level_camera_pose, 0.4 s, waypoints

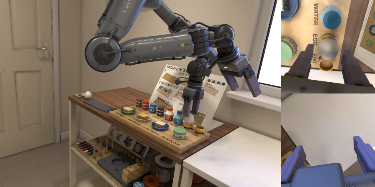R 370 158 717, 61 79 9, 25 -9 -96, 94. L 264 346 955, 0 100 0, 78 0 63, 54. Base. Camera 453, 2 27 96, 100 -9 0
R593540429561579509525491404094 L566587489500600500578500563054 B500500500

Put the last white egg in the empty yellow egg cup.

L536583509500600500577500563054
